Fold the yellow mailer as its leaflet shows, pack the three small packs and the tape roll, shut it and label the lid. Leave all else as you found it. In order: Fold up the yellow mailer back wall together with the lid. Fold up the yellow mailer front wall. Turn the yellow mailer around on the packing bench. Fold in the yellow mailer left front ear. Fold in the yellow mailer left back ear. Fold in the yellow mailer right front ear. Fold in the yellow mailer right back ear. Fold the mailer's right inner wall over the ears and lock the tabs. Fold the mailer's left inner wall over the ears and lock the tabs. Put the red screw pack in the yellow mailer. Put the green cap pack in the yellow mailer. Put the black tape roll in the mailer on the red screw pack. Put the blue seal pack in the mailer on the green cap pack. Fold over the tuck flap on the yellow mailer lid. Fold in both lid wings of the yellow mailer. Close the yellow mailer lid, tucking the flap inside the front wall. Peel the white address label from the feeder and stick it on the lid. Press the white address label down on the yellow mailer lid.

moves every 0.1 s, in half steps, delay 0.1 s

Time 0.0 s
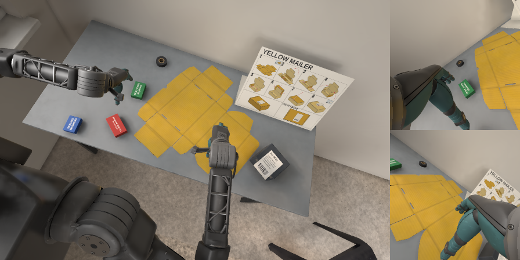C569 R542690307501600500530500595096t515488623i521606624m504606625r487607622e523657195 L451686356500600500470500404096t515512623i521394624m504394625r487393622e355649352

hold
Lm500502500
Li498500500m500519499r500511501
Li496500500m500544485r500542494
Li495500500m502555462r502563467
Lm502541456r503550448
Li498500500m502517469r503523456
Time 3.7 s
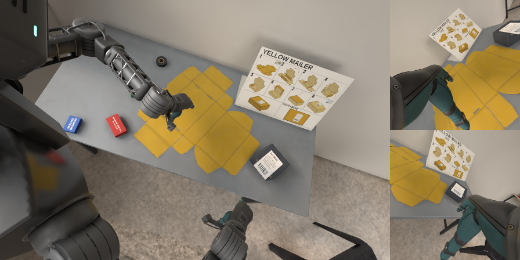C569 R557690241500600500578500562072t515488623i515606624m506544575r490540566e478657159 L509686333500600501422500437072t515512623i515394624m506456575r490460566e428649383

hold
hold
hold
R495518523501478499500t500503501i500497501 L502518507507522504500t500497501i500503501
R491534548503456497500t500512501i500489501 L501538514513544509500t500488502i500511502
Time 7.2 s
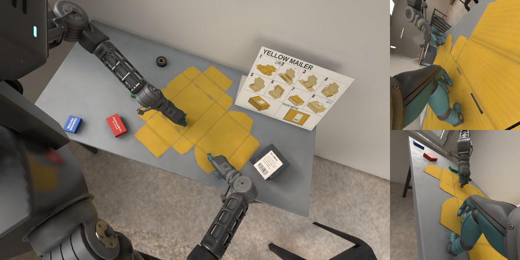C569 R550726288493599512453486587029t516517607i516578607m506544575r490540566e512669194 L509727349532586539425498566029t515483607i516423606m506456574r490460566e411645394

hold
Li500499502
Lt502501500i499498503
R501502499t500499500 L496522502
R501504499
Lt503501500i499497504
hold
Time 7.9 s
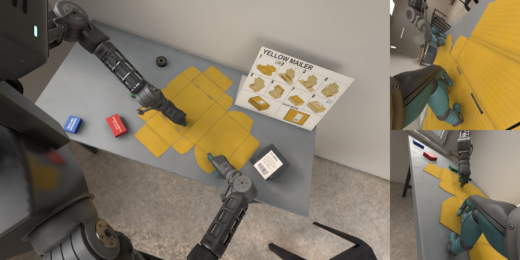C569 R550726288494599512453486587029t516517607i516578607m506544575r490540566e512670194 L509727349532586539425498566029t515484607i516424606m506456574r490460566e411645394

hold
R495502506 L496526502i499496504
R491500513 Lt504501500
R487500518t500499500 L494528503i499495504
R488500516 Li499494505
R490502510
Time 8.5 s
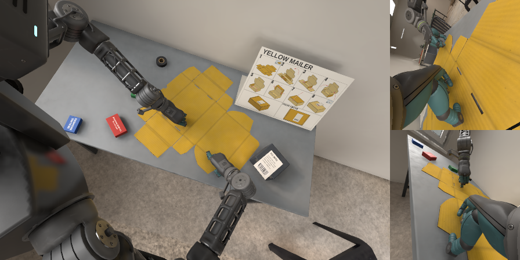C569 R549726290494599512453487587032t516514607i516578607m506544575r490540566e512670196 L509727349532586539425498566029t515484607i516424606m506456574r490460566e411645395

R492500509
R492492509506500503500 L494528503t505501500i499493505
R489480509510500504500t499503499 Li499492505
R489464509517498502500 Li498491505
R488452508523498499500t499505498 Lt505500500
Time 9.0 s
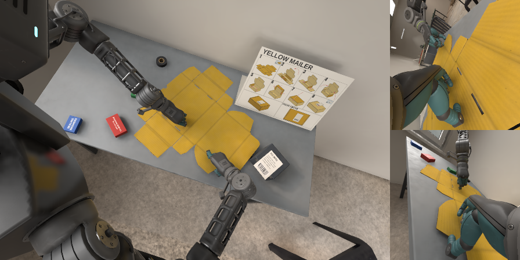C569 R548722291493598517453481586034t516512609i516578607m506544575r490540566e511670194 L509727349532586539425498566029t515485607i516425607m506456574r490460566e411645395

R485444510530498500500t499506497 Li498490505
R482436513534498502500t499507497
R477430519537498501500t499508496 Lt506500500i498489505
R468426525538500500500
R458426537533500500500t499507497 Li498488506
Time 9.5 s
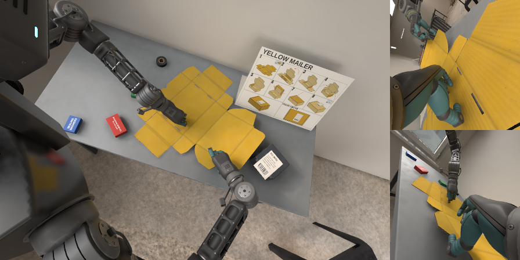C569 R546705293495590544452459578030t516516607i516578607m506544575r490540566e506670187 L509727349532586539425498566029t515484607i516424607m506456574r490460566e410645395

R458436540523500499500
R482468516 Lt506500500i498487506
R509508484500498500500t500500499 L493524499i498487505
R532542462489494503500t501496501 L484500491502498504500i498487505
R539564460482492508500t501495502 L472476477499498507500
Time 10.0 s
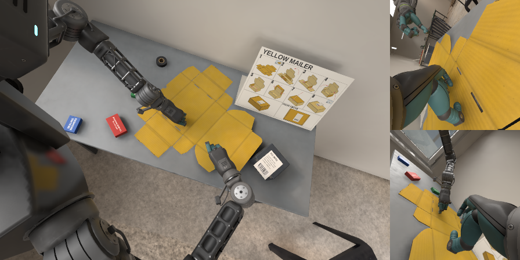C569 R544701294494587549451455574026t516520605i516578607m506544575r490540567e505671187 L508726349532587538425498566031t519484607i515419610m506456574r490460566e410645395

R534578469478490512500 L453474451495498509500t500501500
R526584478478490512500 L437482436492498509500t496500500i501505498e485498505
R517580488479490511500 L424496427489500512500t495500500i501510496
R510568493483492509500 L425498428489500512500i502510496
R506538497490496505500 L431504433489498509500
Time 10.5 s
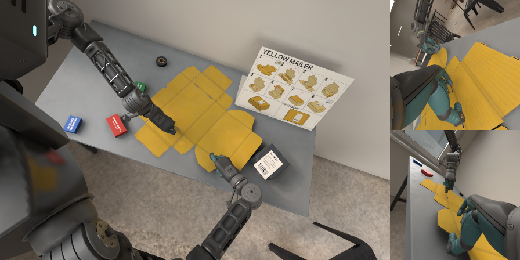C569 R550721288481593532449463577030t516516607i516578607m506544575r490540567e510672197 L492722332524592532425497566031t516484607i516420608m506456574r490460566e406645396

R503514497 L443512444490500507500
L466528466
L490540488e502518491
L500530500
L499516501
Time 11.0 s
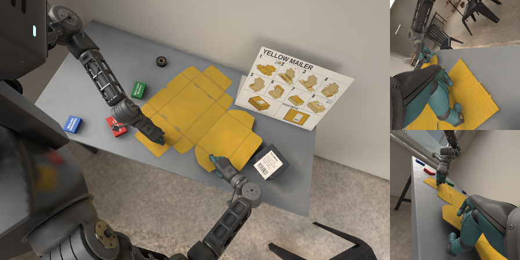C569 R550722288480593530449464578030t516516607i516578607m506544575r490540567e510672198 L484727324522594527425498566029t516484607i516424606m506456574r490460566e404650394

hold
Li499498502
hold
R499500499
Li499497503
R498500496 Lt501500500
hold
Li499496503
Li499496504
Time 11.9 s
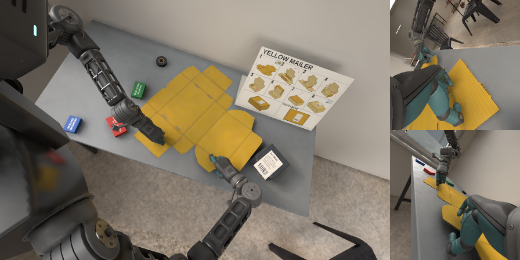C569 R550722288481593531449464578030t516516607i516578607m506544575r490540567e510672198 L484727324522594527425498566029t516484607i516423606m506456574r490460566e404650395

Lt501501500
R497504503501500501500 L499516504501498501500i499495504
R492506512504498504500 L498516509
R485506519506498505500 L496516510i499494504
R480502522507498504500 L498516511503498503500t502501500
R478486521510502501500e491504492 Li499494504
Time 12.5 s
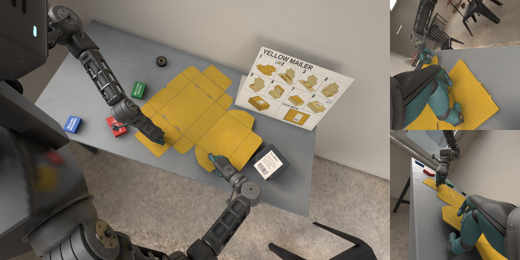C569 R548723291478592533449460576030t516516607i516578607m506544575r490540567e509674200 L484727324522594526425499566029t515484607i516423607m506456574r490460566e403650395

R477458519514506497500e485498472
R474430519518510489500e478494456 Li499494504
R470408524519514479500
R463400531516514480500 Li498494505
R458400537511510485500
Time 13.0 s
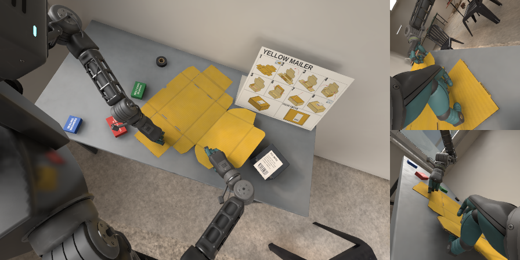C569 R542707297490588546450455574030t516516607i516578607m506544575r490540567e504672189 L484727324522594526425499566029t516484607i516423607m506456574r490460566e403650395

R449408546505504491500
R440416553498500493500
R432428559493500493500t500501499 Li499493504
R426440565488500492500
R419454570486500492500
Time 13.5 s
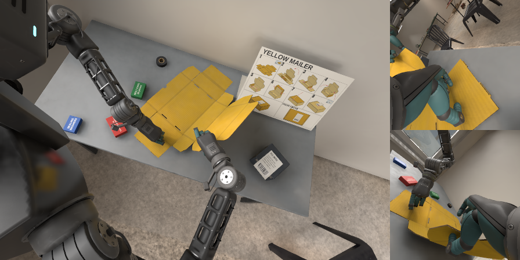C569 R527686310499589546449460576030t516516607i516578607m506544575r490540567e510669192 L484727324522594526425499566029t516484607i516423607m506456574r490460566e403650395

R415466574486500492500
R412480577485500489500
R411494578485500489500 Li498492504
R412508577488500492500 Lt500501500
R415524574493500496500
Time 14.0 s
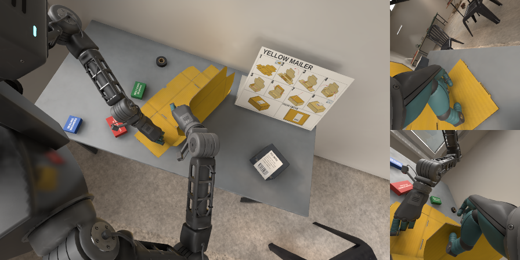C569 R505680329507594533446475580030t516516607i516578607m506544575r490540567e516674215 L484727324522594526425499566029t516484607i516423607m506456574r490460566e403650395

R421540571
R425552567
R434564559504500501500r500500499
R445576550509500505500
R462580535512502508500
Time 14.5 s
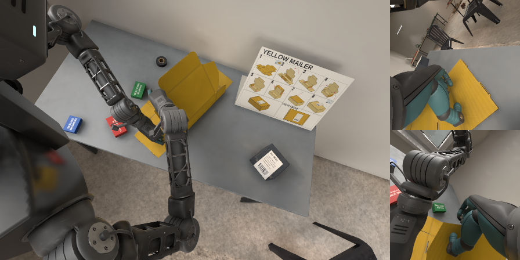C569 R485693346508594533445477580030t515516607i516578607m506544575r490541566e507682229 L484727324522594526425499566030t516484607i516422607m506456574r490460566e403650395

R478576521512502508500
R489554509507500507500t501500500 Li498493505
R497526503t501499500
hold
hold
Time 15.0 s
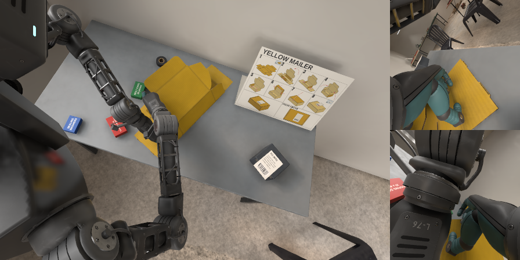C569 R480706351503592538447469579029t517517607i516578607m506544575r490540566e502685227 L484727324522594526425499566030t516484607i516422608m506456574r490460566e403650395

Rt500499500 L500518508
hold
Rt499499500
hold
Lt500499500
hold
Li499493504
hold
Rt500499500
Lt500501500
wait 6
Li499492504
hold
Rt499499500
hold
hold
hold
hold
Li499493504
Rt501500500
Lt500499500
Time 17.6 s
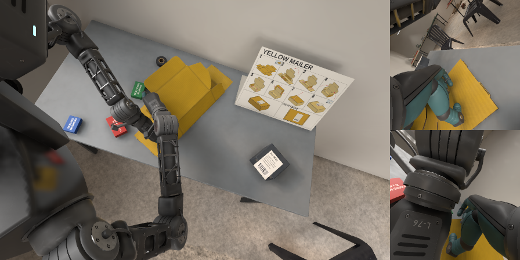C569 R480706351503592538447469579030t515516607i516578607m506544575r490540566e502685227 L484727324523594526425500566030t516484607i516422607m506456574r490460566e403650395

hold
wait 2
R503502500 Lt500501500
hold
R501500501
hold
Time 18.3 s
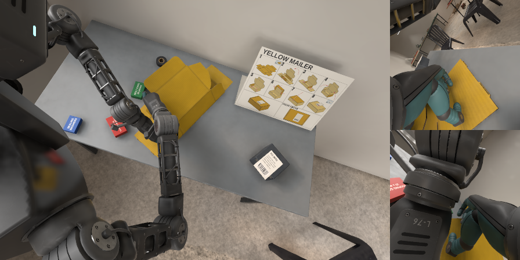C569 R481706351503592538447469579030t516516607i516578607m506544575r490540566e502685227 L484727324523594526425500566030t516484607i516422607m506456574r490460566e403650395

Rt500501500
R501500499
R512464490497500497500
R527414479490500493500e532480513
R554390457487500491500
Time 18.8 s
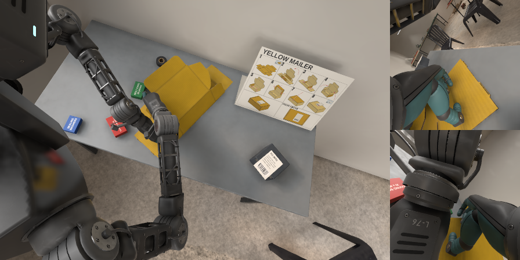C569 R482701349504593537447471579029t516517607i516578607m506544575r490540566e505683228 L483727324523594526425500566030t516484607i516422607m506456574r490460566e403650395

R577400435487500491500
R599422414493500496500
R611442404503500503500t500499500r500500501
R613464398509500508500e517460382
R611480401513500509500
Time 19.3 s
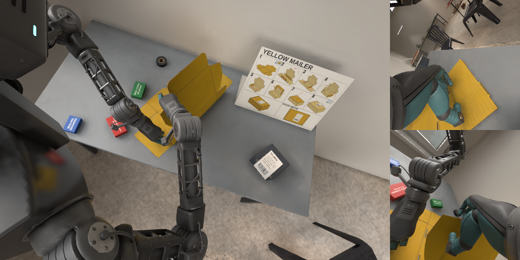C569 R505680330508594533446476581030t516516607i516578607m506544575r490540566e516672210 L484727324523594526425500566030t516484607i516422607m506456574r490460566e403650395

R599464414512500508500
R585434429507500507500
R556436454503500503500
R523470481 Lt501499500
R503496497 Li499493504
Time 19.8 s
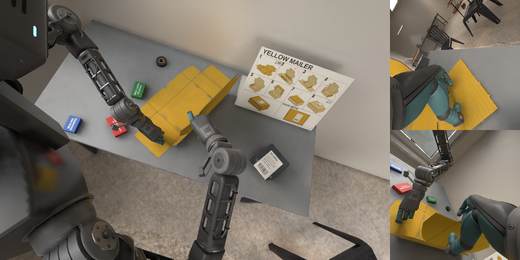C569 R525668312503592540447467578030t516516607i516578607m506544575r490540566e518663195 L484727324523594526425500566030t516484607i516422607m506456574r490460566e403650395

hold
hold
Lt500501500e493518493
Le477536487
L502516507e468548481
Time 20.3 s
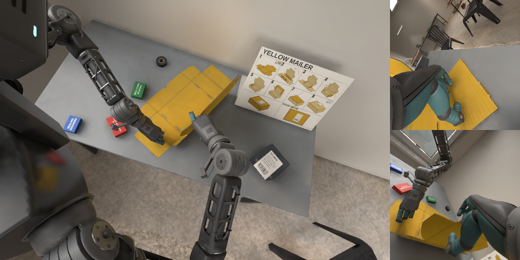C569 R525668312503592540447468578030t516516607i516578607m506544575r490540566e518663195 L484727324522594526425499566029t516483607i516422607m506456574r490460566e400653394

Le465552479
Le464552475
Le464550472
Le466548469
Le468548467
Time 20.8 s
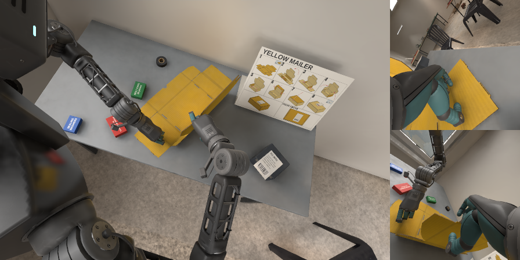C569 R525668312503592540447468578030t516516607i516578607m506544575r490540566e518663195 L484727324522594526425499566030t516484607i516422607m506456574r490460566e390665388

L500516508503496503500e467548464
Le470542464
hold
hold
hold
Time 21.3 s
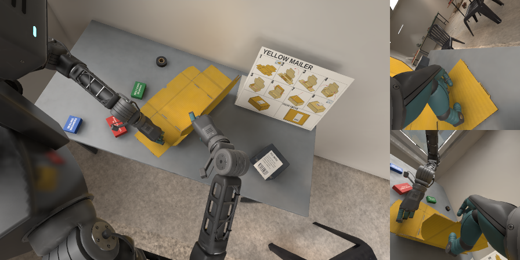C569 R525668312503592540447468578030t516516607i516578607m506544575r490540566e518663195 L483727324522594526425499566030t516484607i516422607m506456574r490460566e385672382

R460496520500506494500 L500488508
R418494539497510489500 L502462515502500504500
R399506553494514483500 L503464549493500505500i500498501
R407528556492516482500e494538565 L505486586486500506500i501505497
R423552560494518480500 L504500607482502508500i501506497
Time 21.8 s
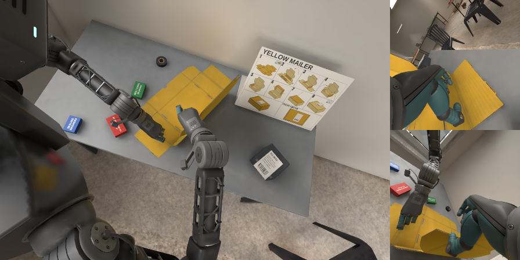C569 R510669320514592536451475584030t516516607i516578607m506544575r490540566e519667204 L484722331520595524424499566033t516484607i515416611m506456574r490460566e383666388

R441572557494518480500 L503502609480502506500
R468590549492518479500 L504502607479502505500i500502499
R489600541492516479500 L505502603479500505500
R508604535492516482500 L507502604479500505500
R521604530492516482500 L505502603478502507500
